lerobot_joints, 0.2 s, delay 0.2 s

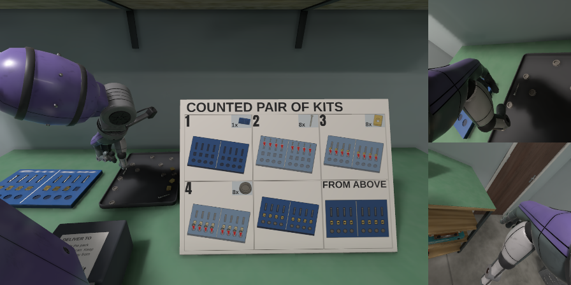R joints -52 63 134 130 106 -79 19, 332 -398 239, 17 0 -98, 98 0 17, 96, tips 15 -12 123, 21 106 124, 4 106 125, -13 107 122. L joints 54 119 -39 110 76 -74 110, 343 600 53, -1 -3 -100, 12 -99 2, 13, tips 17 -27 106, 17 -67 108, 6 -43 74, -10 -40 66. Torso joints 257. Base. Head 45 27. Camera 194 65 369, 63 63 -45, 71 -71 0
{"right_j1.pos": -52.4, "right_j2.pos": 62.7, "right_j3.pos": 134.1, "right_j4.pos": 130.1, "right_j5.pos": 105.9, "right_j6.pos": -78.7, "right_j7.pos": 18.9, "right_grip.pos": 100, "right_thumb_x.pos": 15.0, "right_thumb_y.pos": -12.1, "right_thumb_z.pos": 123.1, "right_index_x.pos": 21.1, "right_index_y.pos": 105.7, "right_index_z.pos": 124.2, "right_middle_x.pos": 4.0, "right_middle_y.pos": 106.4, "right_middle_z.pos": 125.3, "right_ring_x.pos": -12.5, "right_ring_y.pos": 106.8, "right_ring_z.pos": 121.6, "left_j1.pos": 54.3, "left_j2.pos": 119.3, "left_j3.pos": -38.6, "left_j4.pos": 109.6, "left_j5.pos": 75.6, "left_j6.pos": -74.4, "left_j7.pos": 110.4, "left_grip.pos": 14, "left_thumb_x.pos": 17.4, "left_thumb_y.pos": -26.7, "left_thumb_z.pos": 106.2, "left_index_x.pos": 17.3, "left_index_y.pos": -67.0, "left_index_z.pos": 107.6, "left_middle_x.pos": 5.8, "left_middle_y.pos": -43.4, "left_middle_z.pos": 74.0, "left_ring_x.pos": -9.7, "left_ring_y.pos": -40.2, "left_ring_z.pos": 65.7, "t1.pos": 256.8, "forward.pos": 0.0, "left.pos": 0.0, "turn_left.pos": 0.0, "pan.pos": 45.1, "tilt.pos": 26.5}

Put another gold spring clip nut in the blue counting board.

{"right_j1.pos": -52.3, "right_j2.pos": 62.7, "right_j3.pos": 134.1, "right_j4.pos": 130.1, "right_j5.pos": 105.9, "right_j6.pos": -78.7, "right_j7.pos": 18.9, "right_grip.pos": 100, "right_thumb_x.pos": 14.9, "right_thumb_y.pos": -12.0, "right_thumb_z.pos": 123.1, "right_index_x.pos": 21.1, "right_index_y.pos": 105.6, "right_index_z.pos": 124.3, "right_middle_x.pos": 3.9, "right_middle_y.pos": 106.3, "right_middle_z.pos": 125.3, "right_ring_x.pos": -12.6, "right_ring_y.pos": 106.7, "right_ring_z.pos": 121.6, "left_j1.pos": 46.8, "left_j2.pos": 107.9, "left_j3.pos": -21.9, "left_j4.pos": 104.6, "left_j5.pos": 70.5, "left_j6.pos": -69.5, "left_j7.pos": 85.9, "left_grip.pos": 14, "left_thumb_x.pos": 17.4, "left_thumb_y.pos": -26.2, "left_thumb_z.pos": 106.8, "left_index_x.pos": 17.1, "left_index_y.pos": -66.8, "left_index_z.pos": 107.5, "left_middle_x.pos": 5.7, "left_middle_y.pos": -43.5, "left_middle_z.pos": 74.2, "left_ring_x.pos": -9.7, "left_ring_y.pos": -40.4, "left_ring_z.pos": 65.6, "t1.pos": 256.7, "forward.pos": 0.0, "left.pos": 0.0, "turn_left.pos": 0.0, "pan.pos": 45.1, "tilt.pos": 26.5}
